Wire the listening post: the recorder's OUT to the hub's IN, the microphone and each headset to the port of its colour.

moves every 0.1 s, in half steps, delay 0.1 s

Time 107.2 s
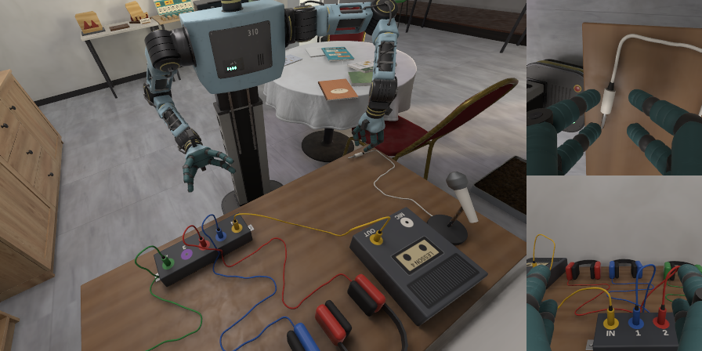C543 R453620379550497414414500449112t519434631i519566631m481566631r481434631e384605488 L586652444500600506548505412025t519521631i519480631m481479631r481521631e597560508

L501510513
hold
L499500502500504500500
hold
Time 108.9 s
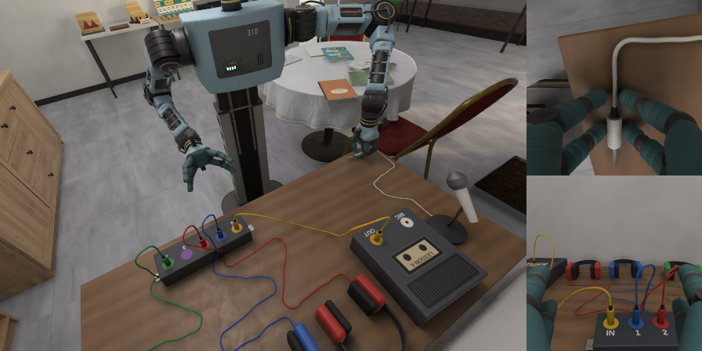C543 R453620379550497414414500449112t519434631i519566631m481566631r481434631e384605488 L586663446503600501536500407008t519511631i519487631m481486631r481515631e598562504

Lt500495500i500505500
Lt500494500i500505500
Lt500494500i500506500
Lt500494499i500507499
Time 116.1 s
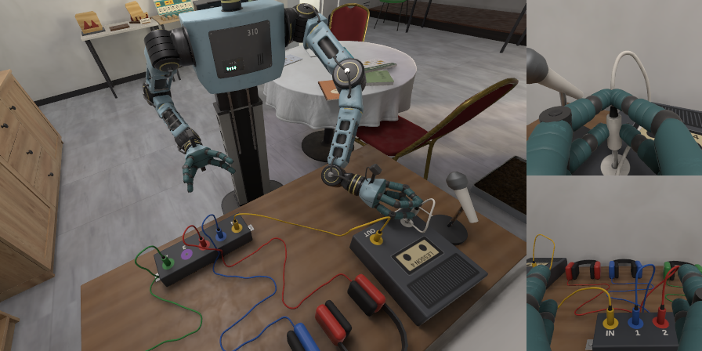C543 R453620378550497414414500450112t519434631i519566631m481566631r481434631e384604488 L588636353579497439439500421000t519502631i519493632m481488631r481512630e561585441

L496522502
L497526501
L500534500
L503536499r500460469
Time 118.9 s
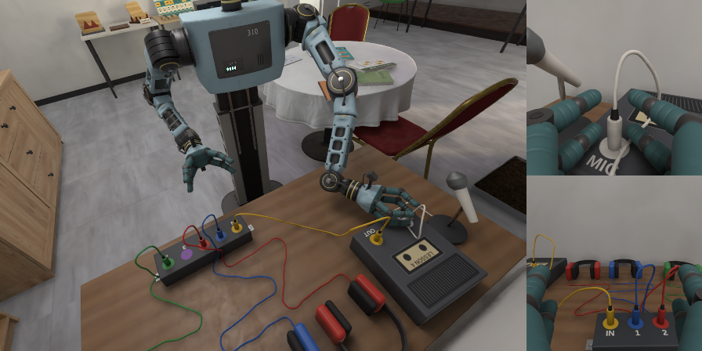C543 R453620378550497414414500449112t519434631i519566631m481566631r481434631e384604488 L587642353579497439439500421023t519520631i519481631m481480631r481520631e556591442

L462494533502498501500
L452486541504496505500
L455478547510494511500
L469470549514492519500t500506500i500494500m500494500r500506500
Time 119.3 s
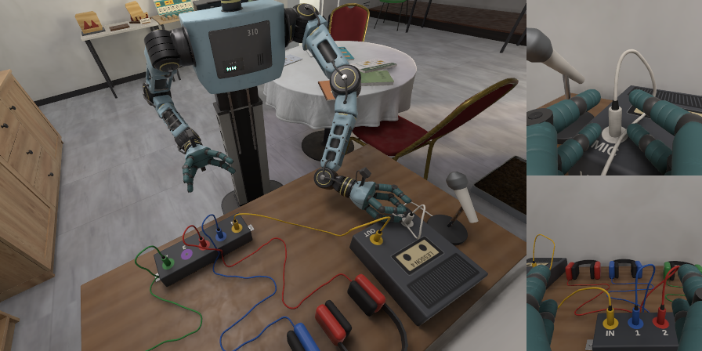C543 R453620378550497414414500449112t519434631i519566631m481566631r481434631e384604488 L581641358580500440440500420025t519521631i519480631m481479631r481521631e561588443

L489464547517498525500t500517500i500482500m500482500r500518500
L509458546517504530500t500528500i500471500m500471500r500529500
L520454551510516525500t500535500i500464500m500464500r500536500
L522450562501526517500t500526500i500469499m500469499r500531499
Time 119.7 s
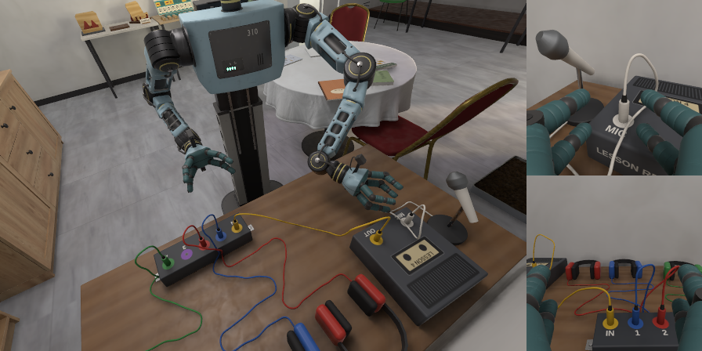C543 R453620378551497414414500449112t519434631i519566631m481566631r481434631e384604488 L579637365579514441440500420055t519537632i519465632m481465632r481535632e571582446

L504444583490526501500t500517500e578450567
L482440602482518484500t500508499i500490499
L463442602481500474500
L456450591483486470500
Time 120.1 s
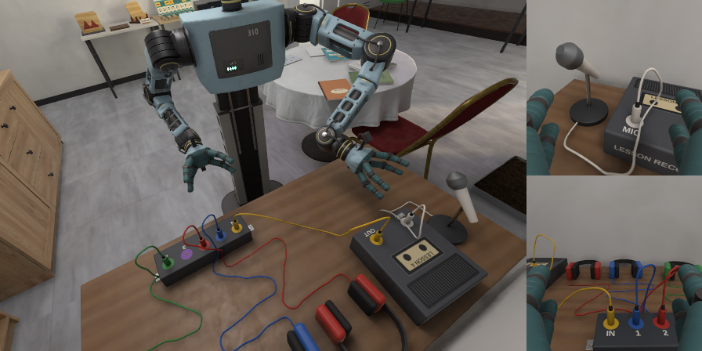C543 R453620379551497414414500449112t519434631i519566631m481566631r481434631e384605488 L580628377570516431430495428112t519565632i519436631m481435631r481565631e584573457

L460460569487478475500
L469472552491480480500
L481482533494486487500
hold
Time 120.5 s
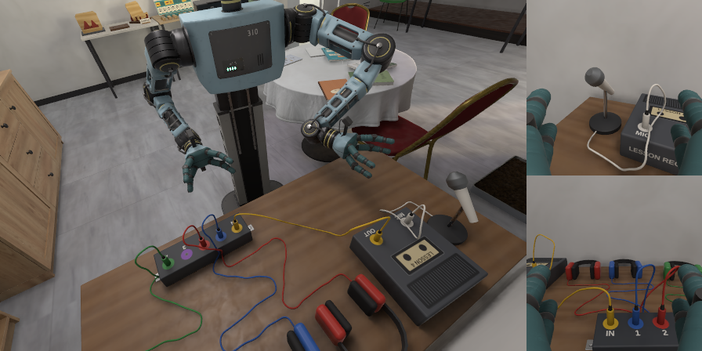C543 R453620378550497414414500450112t519434631i519566631m481566631r481434631e384605488 L574621389577501436436499423112t519566631i519434631m481434631r481566631e583575456

hold
hold
hold
hold
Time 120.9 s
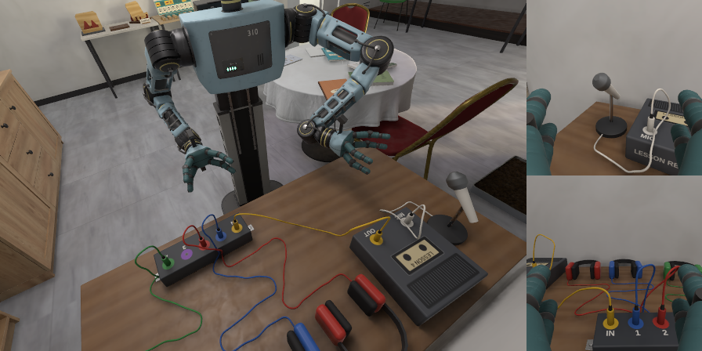C543 R453620378550497414414500449112t519434631i519566631m481566631r481434631e384605488 L573620391579497438438500421112t519566631i519434631m481434631r481566631e582576456

hold
hold
hold
hold
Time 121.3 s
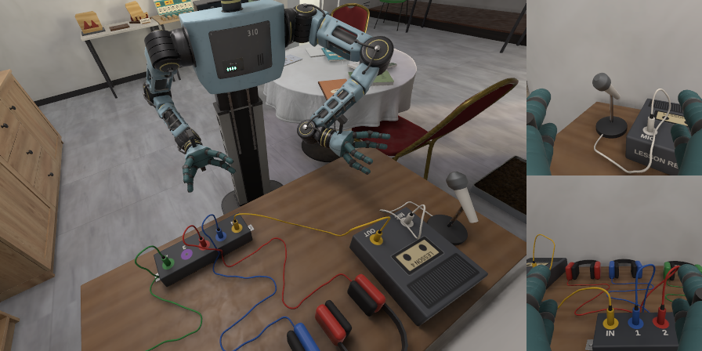C543 R453620378550497414414500449112t519434631i519566631m481566631r481434631e384605488 L573620391579497438438500421112t519566631i519434631m481434631r481566631e582576456

hold
hold
hold
hold
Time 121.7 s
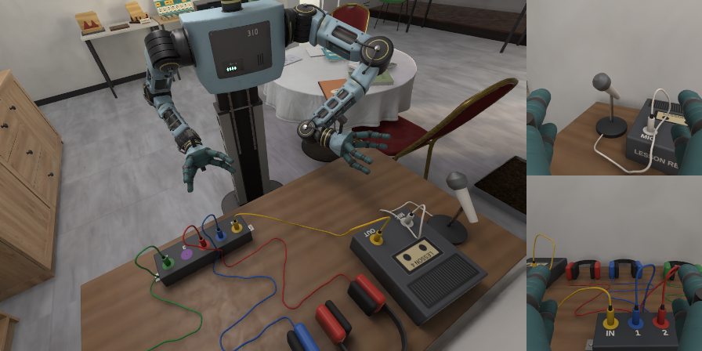C543 R453620378550497414414500449112t519434631i519566631m481566631r481434631e384605488 L573620391579497438438500421112t519566631i519434631m481434631r481566631e582576456

done
